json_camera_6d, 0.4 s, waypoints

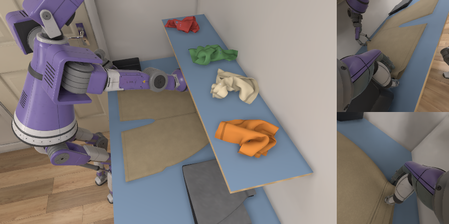R 151 -138 1324, 3 65 76, -9 -76 65, 40, tips 15 10 124, 21 65 125, 4 65 125, -12 64 122. L -301 -155 1355, 4 65 76, -91 -29 29, 34, tips 15 -25 125, 21 -77 126, 4 -71 126, -12 -65 122. Base. Camera 1700, -3 -65 -76
{"right": {"position": [0.151, -0.138, 1.324], "rotation": [-0.995, 0.089, -0.034, -0.090, -0.757, 0.647], "gripper": 0.040, "thumb": [0.015, 0.010, 0.124], "index": [0.021, 0.065, 0.125], "middle": [0.004, 0.065, 0.125], "ring": [-0.012, 0.064, 0.122]}, "left": {"position": [-0.301, -0.155, 1.355], "rotation": [-0.403, 0.706, -0.582, -0.914, -0.286, 0.287], "gripper": 0.034, "thumb": [0.015, -0.025, 0.125], "index": [0.021, -0.077, 0.126], "middle": [0.004, -0.071, 0.126], "ring": [-0.012, -0.065, 0.122]}, "base": [0.000, 0.000, 0.000]}

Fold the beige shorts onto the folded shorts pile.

{"right": {"position": [0.151, -0.136, 1.325], "rotation": [-0.996, 0.088, -0.035, -0.090, -0.759, 0.645], "gripper": 0.031, "thumb": [0.015, 0.011, 0.124], "index": [0.021, 0.057, 0.126], "middle": [0.004, 0.057, 0.125], "ring": [-0.012, 0.056, 0.122]}, "left": {"position": [-0.302, -0.154, 1.358], "rotation": [-0.411, 0.703, -0.581, -0.911, -0.298, 0.284], "gripper": 0.026, "thumb": [0.015, -0.032, 0.124], "index": [0.021, -0.075, 0.125], "middle": [0.004, -0.068, 0.125], "ring": [-0.012, -0.057, 0.122]}, "base": [0.000, 0.000, 0.000]}
